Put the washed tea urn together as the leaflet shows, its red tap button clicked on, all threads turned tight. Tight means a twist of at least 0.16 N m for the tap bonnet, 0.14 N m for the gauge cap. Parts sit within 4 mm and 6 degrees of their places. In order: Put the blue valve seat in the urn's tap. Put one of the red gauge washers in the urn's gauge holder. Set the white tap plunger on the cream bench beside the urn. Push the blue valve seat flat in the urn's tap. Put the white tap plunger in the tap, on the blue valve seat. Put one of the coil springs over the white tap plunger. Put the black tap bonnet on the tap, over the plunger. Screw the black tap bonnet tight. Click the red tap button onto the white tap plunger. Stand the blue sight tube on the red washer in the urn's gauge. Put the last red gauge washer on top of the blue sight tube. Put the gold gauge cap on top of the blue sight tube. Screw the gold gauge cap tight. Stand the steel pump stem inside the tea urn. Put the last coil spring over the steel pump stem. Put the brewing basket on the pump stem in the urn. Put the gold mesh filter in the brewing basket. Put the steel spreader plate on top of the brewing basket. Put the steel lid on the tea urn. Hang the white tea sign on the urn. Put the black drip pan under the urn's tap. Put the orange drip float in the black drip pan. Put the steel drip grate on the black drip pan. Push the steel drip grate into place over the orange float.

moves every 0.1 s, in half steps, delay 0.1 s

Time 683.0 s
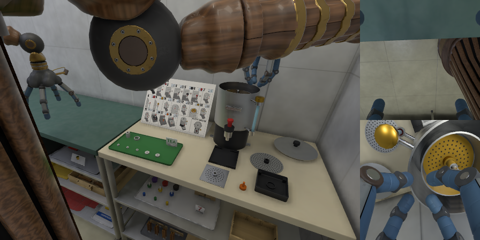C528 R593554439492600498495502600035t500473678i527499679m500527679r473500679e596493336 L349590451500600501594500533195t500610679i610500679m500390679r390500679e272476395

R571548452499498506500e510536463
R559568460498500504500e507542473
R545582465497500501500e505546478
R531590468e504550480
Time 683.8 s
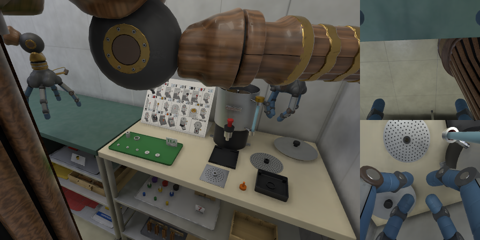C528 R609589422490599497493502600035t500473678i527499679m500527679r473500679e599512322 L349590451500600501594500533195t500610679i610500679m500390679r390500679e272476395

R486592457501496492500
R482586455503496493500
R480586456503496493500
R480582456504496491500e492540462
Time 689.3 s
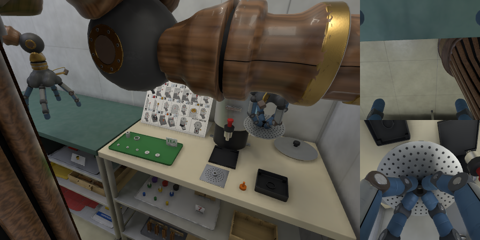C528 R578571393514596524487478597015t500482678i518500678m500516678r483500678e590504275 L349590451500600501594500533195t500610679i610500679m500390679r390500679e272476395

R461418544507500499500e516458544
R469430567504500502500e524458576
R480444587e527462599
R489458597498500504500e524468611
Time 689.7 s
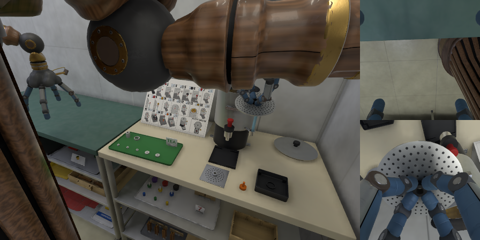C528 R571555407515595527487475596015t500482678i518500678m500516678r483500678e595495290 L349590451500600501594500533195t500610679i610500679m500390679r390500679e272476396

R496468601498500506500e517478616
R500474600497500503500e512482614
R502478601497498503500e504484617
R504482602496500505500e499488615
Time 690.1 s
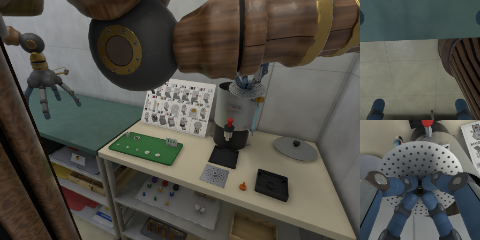C528 R571549430511597523487479597015t500482678i518500678m500516678r483500678e598490316 L349590451500600501594500533195t500610679i610500679m500390679r390500679e272476395

R504488597494500504500e494488606
R503498589495500502500
R503518564
R502536536500500500500
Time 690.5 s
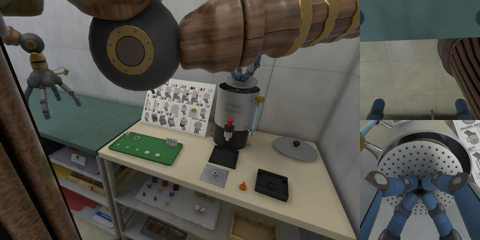C528 R571550450508598518488483598015t500482678i518500678m500516678r483500678e596490337 L349590451500600501594500533195t500610679i610500679m500390679r390500679e272476395

R502544510
R501544498e502524505
R500528496e502516501
Re500502500
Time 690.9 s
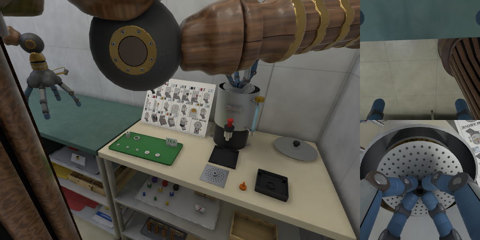C528 R572559452508598518488483598015t500482678i518500678m500516678r483500678e596494339 L349590451500600501594500533195t500610679i610500679m500390679r390500679e272476395

Ri483502490m499484491r517499490
hold
hold
hold
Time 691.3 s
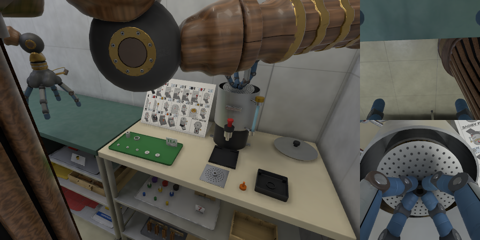C528 R572559452508598519488482598015t500482678i518500678m500516678r483499678e596494339 L349590451500600501594500533195t500610679i610500679m500390679r390500679e272476395

hold
hold
R502498496
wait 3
R500504496503500499500
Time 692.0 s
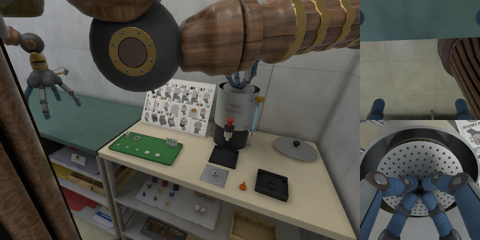C528 R572559452508598519488483598015t500482678i518500678m500516678r483499678e596494338 L349590451500600501594500533195t500610679i610500679m500390679r390500679e272476395

R498510495505500498500
R498510495
R500506496
R503504499
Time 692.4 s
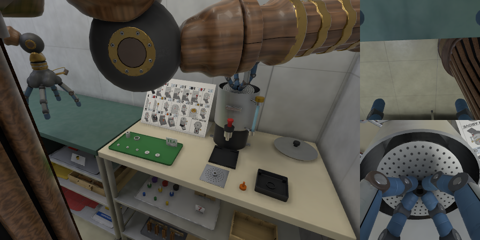C528 R572561451509597521488480597015t500482678i518500678m500516678r483499678e596496337 L349590451500600501594500533195t500610679i610500679m500390679r390500679e272476395

R502504501
R501504503495500502500i484501491
R501504503489500506500
R503504503483500508500
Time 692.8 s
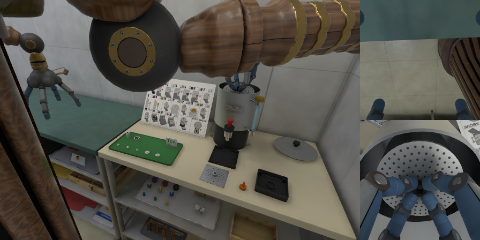C528 R572562452508598518488483598015t500482678i518500678m500516678r483499678e596496340 L349590451500600501594500533195t500610679i610500679m500390679r390500679e272476395

R503504503479500508500
R501502503485500504500
hold
hold
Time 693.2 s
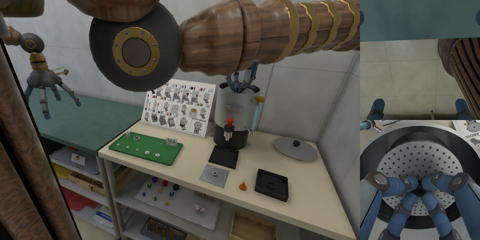C528 R572563453503600506489494599015t500482678i518500678m500516678r483499678e594496346 L349590451500600501594500533195t500610679i610500679m500390679r390500679e272476395

hold
hold
R502508501497500503500
R502516501491500505500
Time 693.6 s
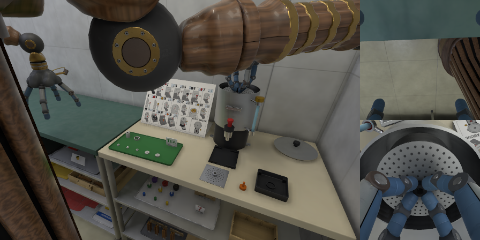C528 R572563453503600506489494599015t500482678i518500678m500516678r483499678e594496347 L349590451500600501594500533195t500610679i610500679m500390679r390500679e272476395

R500512500492500503500
hold
hold
hold
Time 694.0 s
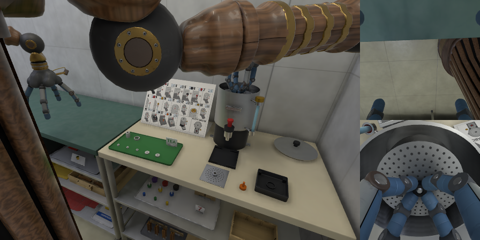C528 R572565453501600502489499599015t500482678i518500678m500516678r483499678e594497349 L349590451500600501594500533195t500610679i610500679m500390679r390500679e272476395

Rt500506497i491500496m500492496r509500495
R501500498t500499500i499500500m500499500r501500500
Ri501500500m500501500r499500500
Rt500498500i501500500m500502500r498500500
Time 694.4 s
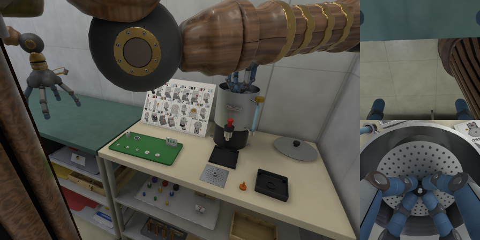C528 R572565453501600502489498599017t500481678i518500679m500517679r482499679e594497349 L349590451500600501594500533195t500610679i610500679m500390679r390500679e272476395

Rt500498499i502500499m500502499r498500499
Rt500498499i503500499m500503499r498500499
Rt500497500i504500500m500503500r497500500
Rt500498500m500505500r496500500
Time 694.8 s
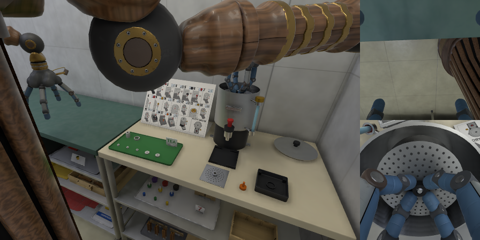C528 R572565453501600502489498599023t500478678i522500678m500520678r479499678e594497349 L349590451500600501594500533195t500610679i610500679m500390679r390500679e272476395

Rt500498501m500504501
hold
Ri501500501r498501501
hold
Ri501500500m500501500
Rt500499500i502500500r499500500
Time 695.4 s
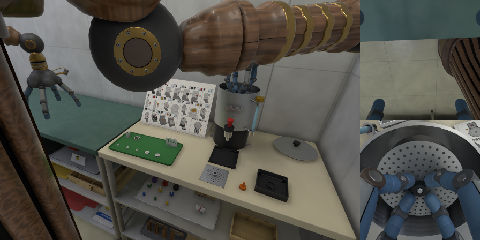C528 R572565453501600502489498599029t500476678i524500679m500524679r475500679e594497349 L349590451500600501594500533195t500610679i610500679m500390679r390500679e272476395

R501486498t500494500i508500500m500507500r494500500e498490506
R501462498t500493500e497476503
R504446495i505500500e496474505
R509442493r497500500e496472498
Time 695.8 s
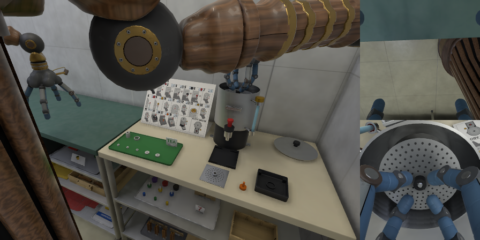C528 R573559453501600502489498599041t500469678i531500679m500530679r470500679e593493349 L349590451500600501594500533195t500610679i610500679m500390679r390500679e272476395

R529456488499498502500e499482491
R553476484500498504500e504498486
R577494477499498506500e508508477
R595504471498498506500e508512477
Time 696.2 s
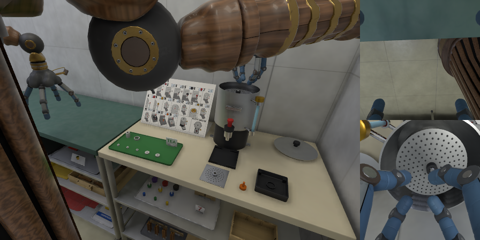C528 R584552450498600501487498599043t500469678i531500679m500531679r469500679e594491345 L349590451500600501594500533195t500610679i610500679m500390679r390500679e272476395

R600510469498500506500e507514479
R600516471499500506500e506520485
R592532474e506526492
R582552476e505530493
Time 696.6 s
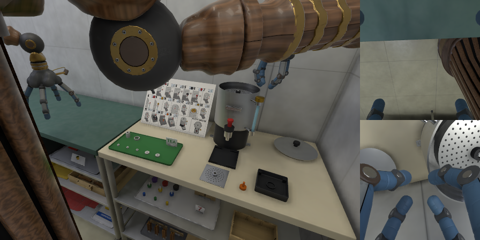C528 R605557444493600500487499599043t500469678i531500679m500531679r469500679e596495340 L349590451500600501594500533195t500610679i610500679m500390679r390500679e272476395

R573568481499500497500
R565578485500500496500
R558582486
R556586485500500496500e499542506
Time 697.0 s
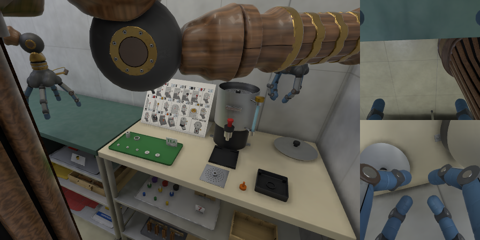C528 R621574440494600500487499599043t500469678i531500679m500531679r469500679e597505339 L349590451500600501594500533195t500610679i610500679m500390679r390500679e272476395

R556586487501502494500e499540513
R555584489e496542509
R556586487e495544517
R556586487501500494500
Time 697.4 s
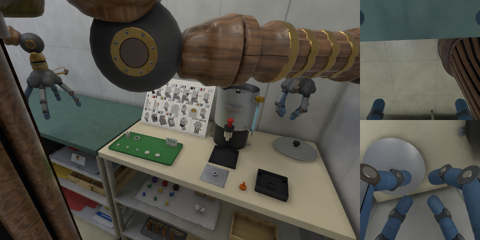C528 R634593438496600500487500599043t500469678i531500679m500531679r469500679e596514341 L349590451500600501594500533195t500610679i610500679m500390679r390500679e272476395

R555584489
R552582490
R545570491501502494500
R534552493
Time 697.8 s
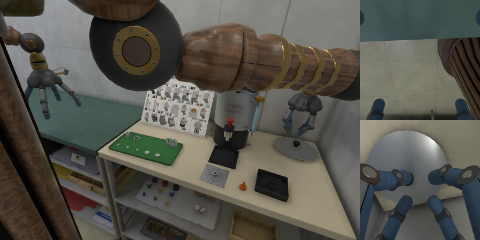C528 R646611435498600500488500599043t500469678i531500679m500531679r469500679e594524347 L349590451500600501594500533195t500610679i610500679m500390679r390500679e272476395

R518530495
R505510498
Re499494508
hold
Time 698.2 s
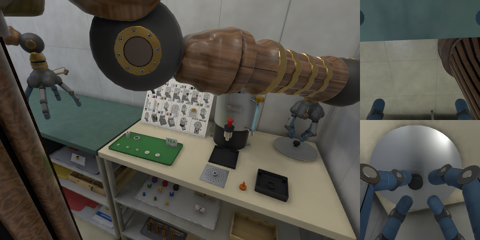C528 R649615435500600500488500599043t500469678i531500679m500531679r469500679e593526348 L349590451500600501594500533195t500610679i610500679m500390679r390500679e272476395

hold
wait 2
R498498499
R497498501
hold
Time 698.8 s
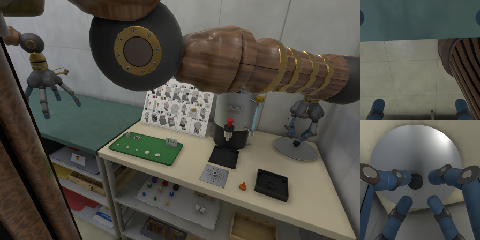C528 R649615435500600500488500599043t500469678i531500679m500531679r469500679e593525348 L349590451500600501594500533195t500610679i610500679m500390679r390500679e272476395

hold
R498500499
R509518499
R518538499
R513548499
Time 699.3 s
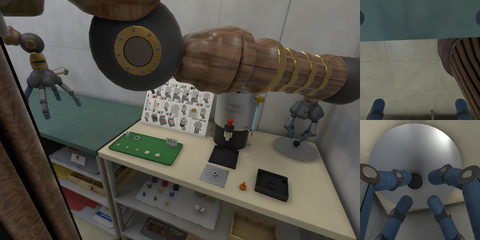C528 R650618435500600500488500599043t500469678i531500679m500531679r469500679e592528352 L349590451500600501594500533195t500610679i610500679m500390679r390500679e272476395

R507544499
R502526496
hold
R499496497
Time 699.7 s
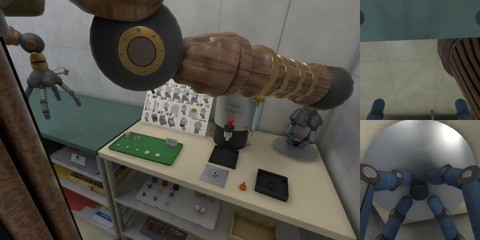C528 R652626435499600500488500599043t500469678i531500679m500531679r469500679e590532354 L349590451500600501594500533195t500610679i610500679m500390679r390500679e272476395

hold
Rt500502500i497500500m500497500r503500500
Rt500504500i495500500m500495500r505500500
Rm500495500
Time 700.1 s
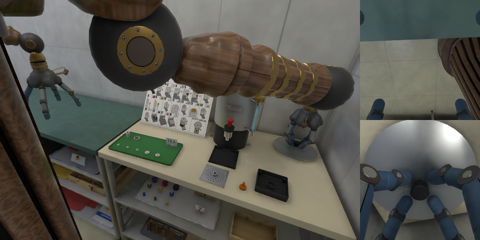C528 R652626435500600500488500599041t500470678i530500679m500530679r470500679e590532354 L349590451500600501594500533195t500610679i610500679m500390679r390500679e272476395

Rt500504500i495500500m500495500r505500500
Rt500504500i495500500m500495500r505500500
Rt500504500i495500500m500495500r505500500
Rt500504501i495500500m500494500r505500500
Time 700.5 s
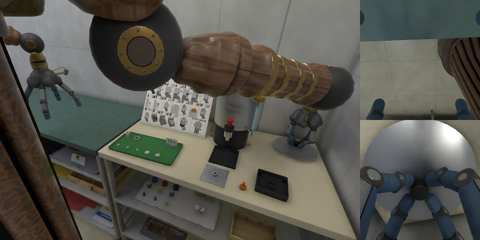C528 R652626435500600500488500599030t500475679i524500679m500524679r476500679e590532354 L349590451500600501594500533195t500610679i610500679m500390679r390500679e272476395

Rt500504501i494500500m500494500r501500500
Rt500501500i498500499m500498499r502500499
Rt500509495i485500492m500485492r515500492
Rt500518488i473500482m500473482r529500482
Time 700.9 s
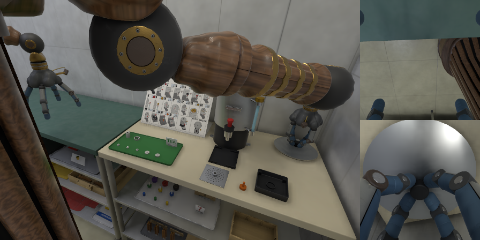C528 R652626435500600500488500599026t500477680i522500680m500522680r476500680e590532354 L349590451500600501594500533195t500610679i610500679m500390679r390500679e272476395

Rt500521487i469500480m500469479r532500480
Ri469501480m500469480
Rm500469480r532500480
Rt500520487i469501479m500469479r532500479
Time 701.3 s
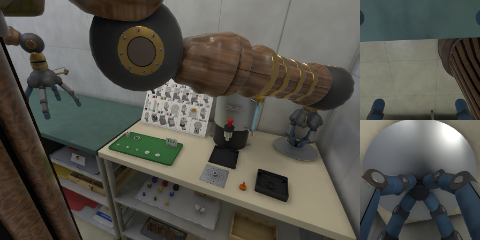C528 R652626435500600500488500599022t500479678i520500678m500520679r479500678e590532354 L349590451500600501594500533195t500610679i610500679m500390679r390500679e272476395

Rt500521487i468501479m500468479
Ri468501478m500467478r533500478
Ri467501478
Rt500522486i466501477m500466477r534500477
hold
R497494497
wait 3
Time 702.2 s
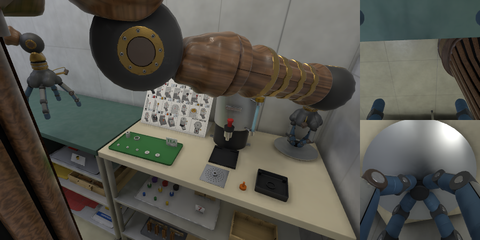C528 R652626435500600500488500599022t500479678i520500678m500520679r479500678e590532354 L349590451500600501594500533195t500610679i610500679m500390679r390500679e272476395

R498472499
R496442500
R487416501502500505500e512456488
R474402500504500511500e515452485
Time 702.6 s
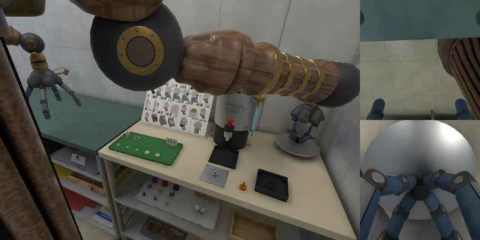C528 R650616436499600501488499599022t500479678i520500678m500520679r479500678e592526350 L349590451500600501594500533195t500610679i610500679m500390679r390500679e272476395

R469396502503500512500e511454490
R463398504504500515500e509460495
R460400507504500517500e503460493
R459400504504500517500e503464497
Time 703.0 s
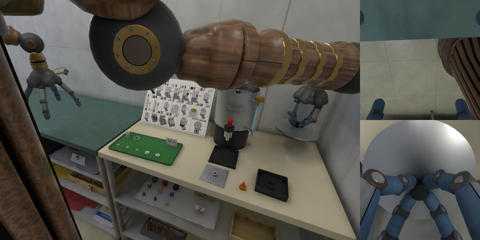C528 R643594437489599504489495599022t500479678i520500678m500520679r479500678e595516345 L349590451500600501594500533195t500610679i610500679m500390679r390500679e272476395

R456400507504500517500e501464498
R454400506504500515500e502462496
R451404507505500513500e502466496
R449404508505500513500e501464498
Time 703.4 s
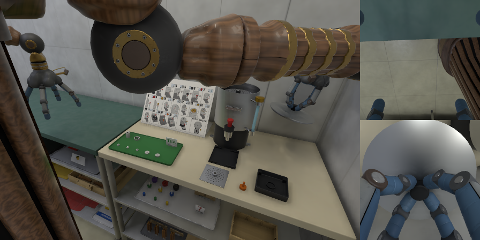C528 R633572439479598507490491599022t500479678i520500678m500520679r479500678e596508342 L349590451500600501594500533195t500610679i610500679m500390679r390500679e272476395

R440410509502500510500e500470500
R432416510501500507500e499470493
R422424514e499468493
R415432516501500498500e500468496
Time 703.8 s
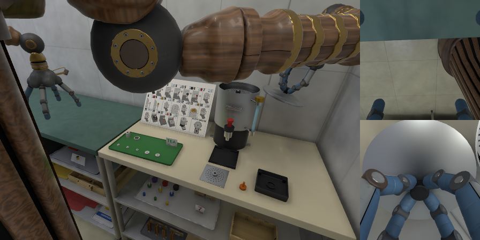C528 R618554441475596509490489599022t500479678i520500678m500520679r479500678e597500339 L349590451500600501594500533195t500610679i610500679m500390679r390500679e272476395

R405450518501498492500e499470497
R400462520498498488500e496468505
R397470521497500486500e494466515
R395474522499502482500e492464518
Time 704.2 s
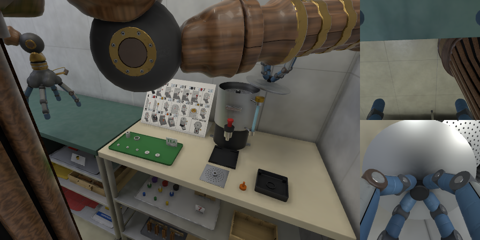C528 R597545446485599507489491599022t500479678i520500678m500520679r479500678e596492338 L349590451500600501594500533195t500610679i610500679m500390679r390500679e272476395

R395476522497500481500e488464528
R399478522497500481500e484464541
R417492516497500486500e485474539
R439506511498500490500e488484532
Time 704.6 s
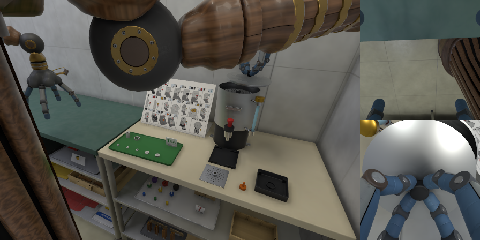C528 R576542451500600505488495599022t500479678i520500678m500520679r479500678e593485344 L349590451500600501594500533195t500610679i610500679m500390679r390500679e272476395

R465524505500500496500
R487532501
R499522497
R502506496
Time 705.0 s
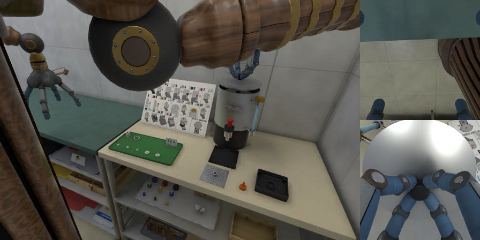C528 R572548452502600505488495599022t500479678i520500678m500520679r479500678e593486346 L349590451500600501594500533195t500610679i610500679m500390679r390500679e272476395

R500498496500500500500
hold
hold
hold
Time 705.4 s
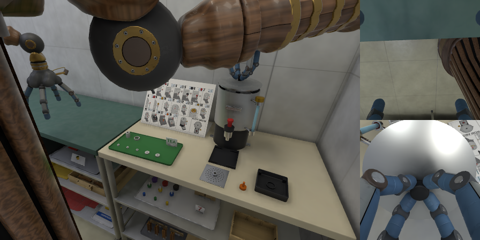C528 R571548452502600505488495599022t500479678i520500678m500520679r479500678e593486346 L349590451500600501594500533195t500610679i610500679m500390679r390500679e272476395

hold
R502498496
hold
R502500494
hold
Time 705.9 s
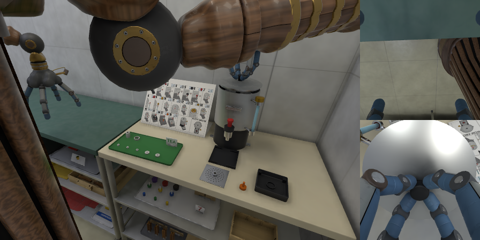C528 R572548452502600505488495599022t500479678i520500678m500520679r479500678e593486346 L349590451500600501594500533195t500610679i610500679m500390679r390500679e272476395

R502498496
hold
hold
R501502503
R503506508499500502500i466501476m499466476r534500478
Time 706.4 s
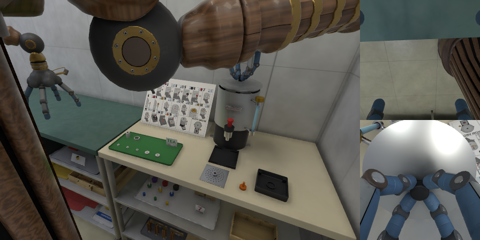C528 R572549452502600505488495599022t500479678i520500678m500520679r479500678e593487346 L349590451500600501594500533195t500610679i610500679m500390679r390500679e272476395

R502508505
R500506500
R500506496
R499504493
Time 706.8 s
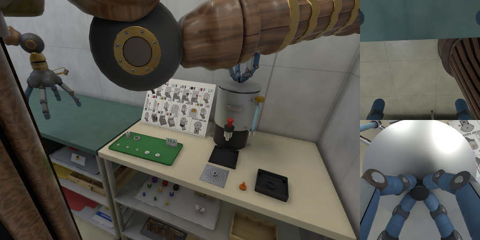C528 R572551453501600504488496599022t500479678i520500678m500520679r479500678e593488347 L349590451500600501594500533195t500610679i610500679m500390679r390500679e272476395

R501504494497500501500
R501506498495500502500
R501506503495500502500
R501506503495500502500
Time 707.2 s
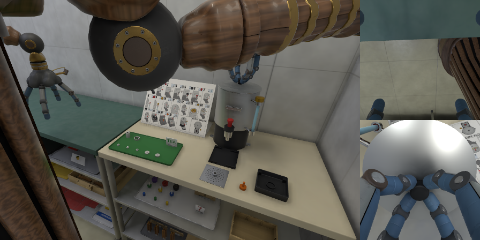C528 R573553453500600501488499599022t500479678i520500678m500520679r479500678e593489349 L349590451500600501594500533195t500610679i610500679m500390679r390500679e272476395

hold
hold
hold
Rt500512494i482501490m500481490r518500491
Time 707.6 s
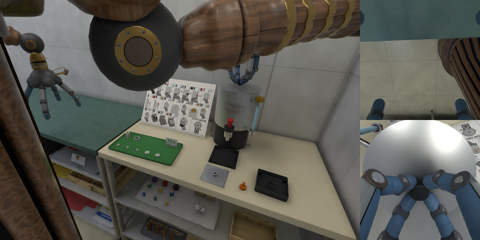C528 R573553453500600500488500599022t500479678i520500678m500520678r479500678e593490350 L349590451500600501594500533195t500610679i610500679m500390679r390500679e272476395

R501500498t500499500i499500500m500499500r501500500
Ri501500500m500501500r499500500
R499500497t500499500i501500500m500501500r499500500
Rt500499499i501500499m500502499r498500499
Rt500498499i502500499m500502499r498500499
Rt500494499i506500499m500507499r495500499
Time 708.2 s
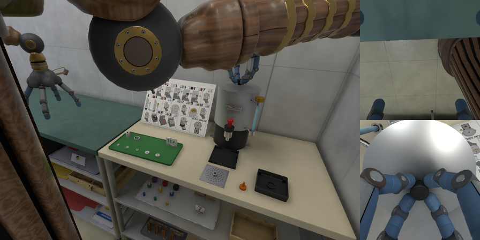C528 R572553453499600500488500599028t500476678i523499678m500523679r476500679e593490350 L349590451500600501594500533195t500610679i610500679m500390679r390500679e272476395

Rt500494501i507501500m500506500r495500500
Rt500497501i505501501r497500501
Rm500501501
hold
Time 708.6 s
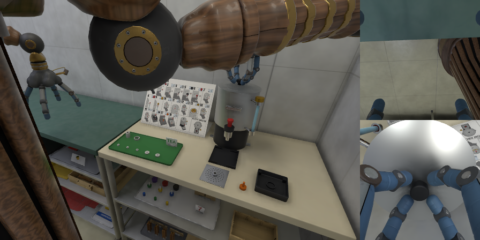C528 R572553453499600500488500599038t500471679i529500679m500528679r471500679e593490350 L349590451500600501594500533195t500610679i610500679m500390679r390500679e272476395

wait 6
R499476497t500494501i505500500m500506500r494500500e495482507
R496452498t500489501i511500500m500512500r488500500
R487448494t500484500i516500500m500516500r484500500
R474460489499504497500t500486500i515500500m500515500r485500500
